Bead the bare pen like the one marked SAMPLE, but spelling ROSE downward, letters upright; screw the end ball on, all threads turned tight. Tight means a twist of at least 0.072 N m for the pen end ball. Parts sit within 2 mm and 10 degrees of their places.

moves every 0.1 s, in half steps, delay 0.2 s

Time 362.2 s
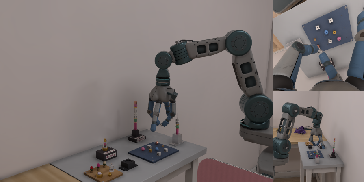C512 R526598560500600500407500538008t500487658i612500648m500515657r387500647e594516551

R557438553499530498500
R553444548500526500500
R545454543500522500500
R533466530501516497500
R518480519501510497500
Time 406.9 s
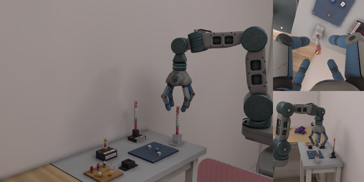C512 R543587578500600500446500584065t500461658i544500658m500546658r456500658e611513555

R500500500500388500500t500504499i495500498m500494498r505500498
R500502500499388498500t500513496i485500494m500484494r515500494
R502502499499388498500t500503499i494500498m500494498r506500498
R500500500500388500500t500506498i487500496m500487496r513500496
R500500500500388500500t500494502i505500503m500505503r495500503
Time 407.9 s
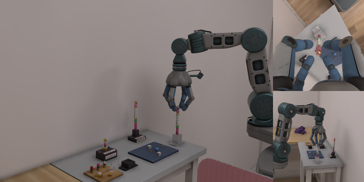C512 R544587578500600500451500413041t500470657i529500657m500530657r471500657e613514561

R500500500500388500500
R502500499500386500500
R500500500500386500500
R500502500500392500500
R500502500500410500500
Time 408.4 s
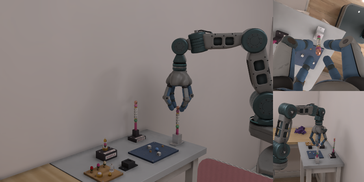C512 R544587578500600500550500414041t500470657i530500657m500530657r470500657e614514563

R502500499500434500500
R502498499500464500500
hold
R500500500
hold
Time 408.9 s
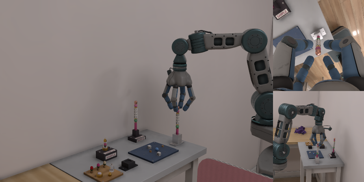C512 R544587578500600500591500458041t500470657i530500657m500530657r470500657e614515564

Rt500505500i496500500m500496500r504500500
hold
Rt500505500i496500500m500496500r504500500
Rt500505500i496500500m500496500r504500500
Rt500505500i496500500m500496500r504500500
Rt500505500i496500500m500496500r504500500
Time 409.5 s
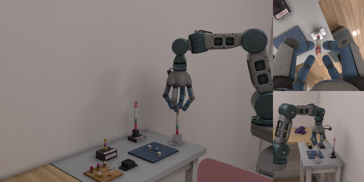C512 R544587578500600500591500458033t500474657i526500657m500527657r474500657e614515564

Rt500505500i496500500m500496500r504500500
Rt500505500i496500500m500496500r504500500
Rt500505500i496500500m500496500r504500500
Rt500505500i496500500m500495500r504500500
Rt500505500i496500500m500495500r504500500
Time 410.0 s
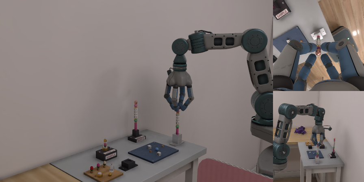C512 R544587578500600500591500458019t500482657i521500657m500521657r479500657e614515564

Rt500505500i496500500m500495500r504500500
Rt500500499i496500500m500501500r504500500
Rt500499499i495500500m500500499r505500500
Rt500504499i497500499m500494498r503500499
Rt500509497i491500495m500487495r509500495
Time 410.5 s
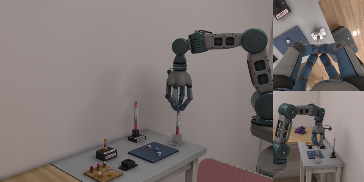C512 R544587578500600500591500458011t500487658i515500658m500517658r485500658e614515564

Rt500513494i484500490m500481491r516500490
Rt500513492i483500489m500480489r518500489
R500500500500504500500t500513493r517500490
R500500500500522500500i484500491
R500498500500548500500t500512494
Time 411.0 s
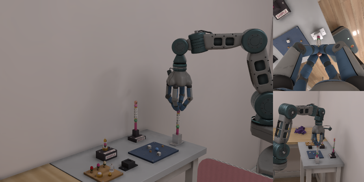C512 R544587578500600500591500458008t500489657i513500657m500516658r487500657e614515564

R500498500500578500500
R500500500501600502500
R500500500501610502500e503500501
R499500498500612500500
R500500500500612500500
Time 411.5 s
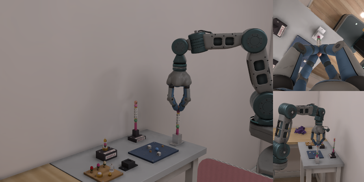C512 R544587578500600500557500418007t500489657i513500657m500516658r487500657e614514563

R500500500500614500500t500512493m500480488r515501491
R500500500500614500500
R498500501500612500500
R498500501500612500500
R500500500500614500500i485501492r515501491
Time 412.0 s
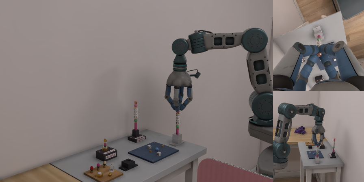C512 R544587578500600500459500409007t500489657i513500657m500516658r487500657e614514562

R500500500500614500500
R500500500500614500500
R500500500500612500500
R500500500500612500500
R500500500500614500500
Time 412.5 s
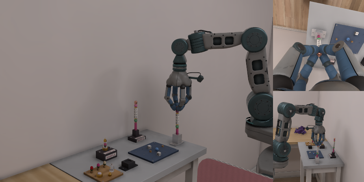C512 R544588578500600500401500489007t500490657i513500657m500516657r487500657e613513559

R500500500500614500500i485501492m500479488r515501492e499498492
R500500500502612499500
R501500502502612499500
R500500500500614500500t500513493i485501492r515501492
R500500500500614500500i485501492r515501492
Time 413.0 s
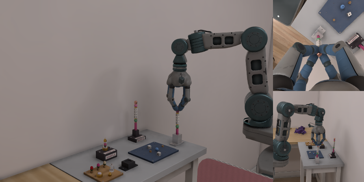C512 R544588577500600500439500580007t500489657i513500657m500516657r487500657e612513556

R501500502500614500500i486501492r515501492
R500500500500612500500i486501492r514501492
R500500500500612500500i486501492r514501492
R500500500502612499500i486502492r514502492e495500487
R500500500502614499500i486502493r514502492
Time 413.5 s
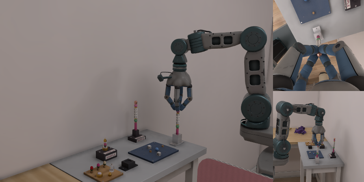C512 R544588577500600500538500593007t500490657i513500657m500516657r487500657e610512552

R500500500500614500500i486502493r514502493
R500500500500612500500i486502493r514502493
R500500500500608500500i486502492r514502492
R500500500502590499500i486502492r514502492
R500500500502566499500t500510494i489501494m500484491r511501494
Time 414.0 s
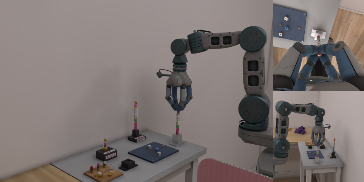C512 R544588578500600500599500515007t500490657i514500657m500516657r487500657e608512547

R500500500500536500500t500503498i496500498m500494497r504500498
Rt500499500i501500500m500501500r499500500
Rt500497500i503500500m500503500r497500500
Rt500495500i505500500m500505500r495500500
Rt500492500i507500500m500505499r494500500
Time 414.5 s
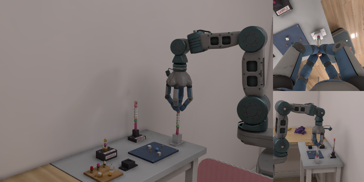C512 R544588578500600500594500465010t500488657i515500657m500517658r486500657e607512544

Ri503500500m500502499r497500500
Rt500497500m500499500
hold
R500500500
hold
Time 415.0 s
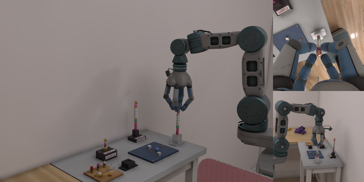C512 R544588578500600500594500465022t500480657i520500657m500521657r480500657e607512544

hold
R500500500500478500500
R500500500500450500500
R500500500500420500500
R500500500500400500500
R500500500500390500500
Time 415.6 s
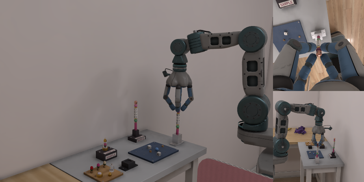C512 R544588578500600500599500489021t500480657i520500657m500520658r480500657e607512545

R500500500500388500500
R500500500500388500500
R500498500500386500500
R500498500498386501500e510500526
R500500500498388501500
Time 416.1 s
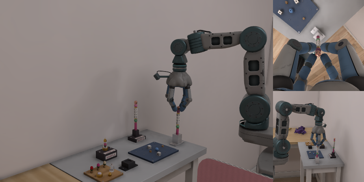C512 R544588577500600501563499578021t500480657i520500657m500520658r480500657e609512549

R501502502500388500500
R500500500500388500500
R500498500500386500500
R500500500500386500500
R500500500500388500500
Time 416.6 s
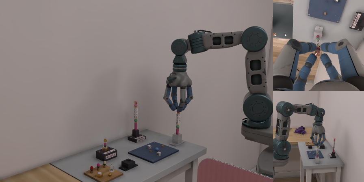C512 R543588577500600500465500594021t500480657i520500657m500520658r480500657e611512554

R500500500499388498500
R501500502499388498500
R500500500500386500500
R500500500500386500500
R500500500500388500500
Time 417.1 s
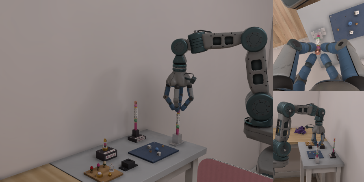C512 R544588578500600500402500518021t500480657i520500657m500520658r480500657e612513558

R500500500500388500500
R500500500500388500500
R500498500500388500500
R500500500500386500500
R500500500500386500500
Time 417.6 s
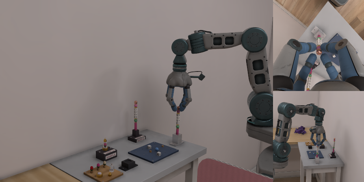C512 R543588578500600500434500425021t500480657i520500657m500520658r480500657e613513561

R500500500500388500500
R499500498500388500500
R500500500500388500500
R500498500500386500500
R500500500500390500500
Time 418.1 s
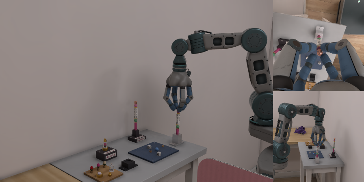C512 R543588577500600500531500405021t500480657i520500657m500520658r480500657e613514562

R500500500500410500500
R501500502500436500500
R500498500500464500500
hold
R500500500
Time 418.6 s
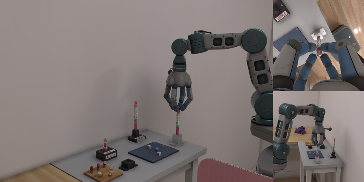C512 R544588578500600500590500456021t500480657i520500657m500520658r480500657e614515564

hold
Rt500505500i496500500m500495500r504500500
hold
Rt500505500m500495500r504500500
Rt500505500i496500500m500495500r504500500
Rt500505500m500497500r504500501
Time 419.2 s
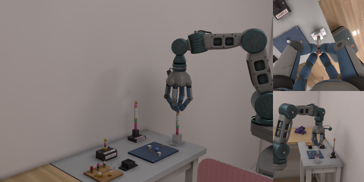C512 R543588578500600500591500458013t500484657i517500657m500516658r483500657e614515564

Rt500499499i496500500m500500499r502500500
Rt500504497i495500497m500492495r506500496
Rt500509495i488500493m500484492r512500492
R500500500500504500500t500513493i484500490m500480489r517500489
R500500500500522500500t500512494m500481490r516500491
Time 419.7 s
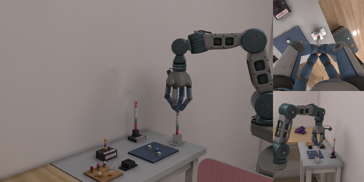C512 R543588578500600500591500458009t500486657i514500657m500515657r486500657e614515564

R500500500500546500500
R500500500501578502500
R500500500501600502500e503500501
R500500500500610500500
R500500500500614500500
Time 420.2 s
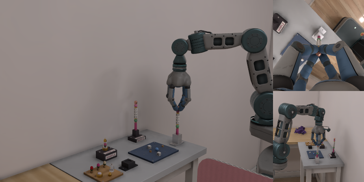C512 R543588577500600500565500424007t500488657i513500656m500514657r487500656e614514563

R497500499500614500500
R500500500500614500500
R501500502500612500500
R500500500500612500500
R500500500500614500500
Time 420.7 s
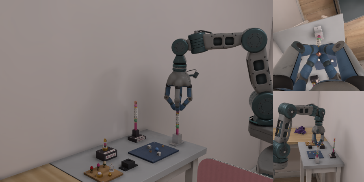C512 R543588578500600500468500405007t500488657i513500656m500514657r487500656e613514562

R500500500500614500500
R500500500500612500500
R500500500500612500500
R500500500500614500500
R500500500500614500500
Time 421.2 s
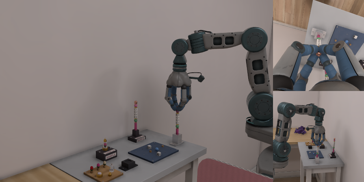C512 R543588578500600500402500478007t500488657i513500656m500514657r487500656e613513560

R500500500500612500500
R500500500500612500500e495500493
R500500500500614500500
R500500500500614500500
R500500500500612500500
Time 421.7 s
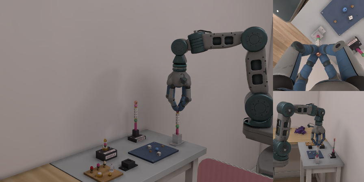C512 R543588577500600500432500573007t500488657i513500656m500514657r487500656e612513557

R500500500500612500500
R500500500500614500500
R500500500500614500500
R500500500500612500500
R500500500500612500500
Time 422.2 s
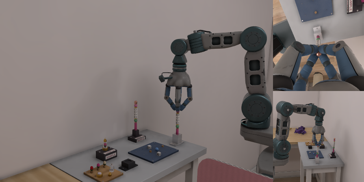C512 R544588577500600500518500598007t500488657i513500656m500514657r487500656e610512553

R500500500502612499500e494500485
R500500500502614499500
R500500500501614502500
R498500501501610502500
R498500501500590500500
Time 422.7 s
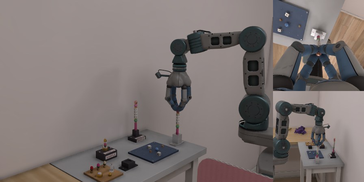C512 R544588578500600500597500525007t500488657i513500656m500514657r487500656e608512548

R500500500500564500500t500508496i489500494m500486493r512500494
R500500500502534499500t500503499i496500498m500495498r504500498
R500500500502512499500t500499500i501500500m500501500r499500500
Rt500497500i503500500m500503500r497500500
Rt500496500i504500500m500504500r496500500
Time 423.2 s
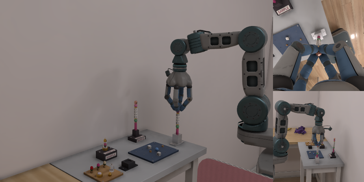C512 R543588577500600500594500466008t500487657i514500656m500515658r486500657e607512544

hold
Rt500497500i501500500m500503500
Ri501500500
R500500500t500498500r499500500
Ri502500501r499500501
Rr499500501
hold
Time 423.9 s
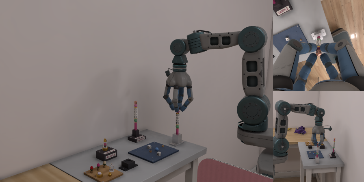C512 R543588578500600500594500465019t500481657i518500657m500520658r482500657e607512544

Rr499500500
R500500500500496500500
R500500500500478500500
R500500500500452500500
R500500500500422500500
R500500500500400500500
R500500500500390500500
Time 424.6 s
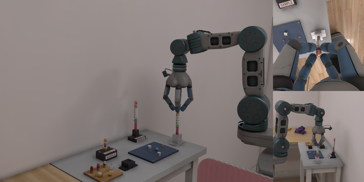C512 R543588578500600501599500489020t500480657i520500657m500520658r480500658e607512545

R500500500499388498500
R500500500499388498500
R500500500498388501500e512500525
R501500502498386501500
R503498501500386500500
